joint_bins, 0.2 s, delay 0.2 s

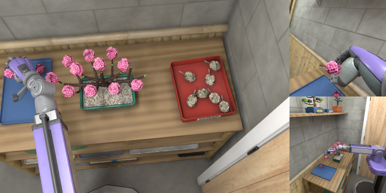R joints 6 89 20 58 -34 -44, 729 59 1001, 46 41 -79, 84 10 54, 40, tips 15 16 122, 24 71 123, 6 73 123, -8 29 64, -17 31 57. Torso joints 601. Base. Camera 9 -212 2053, 36 -15 -92, -39 -92 0

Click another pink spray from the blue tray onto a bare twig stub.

136 142 144 88 116 136 71 128 128 128 128 128 128 128 128 128 128 128 128 128 128 128 128 128 128 128
